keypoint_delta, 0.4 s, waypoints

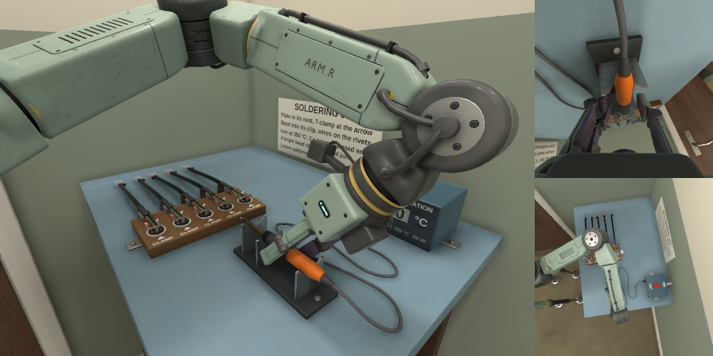R 25 235 312, -52 77 38, -77 -22 -60, 41. Base. Camera 283, 0 38 92, 100 0 0

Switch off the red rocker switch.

R503438504502503497502503497 B500500500
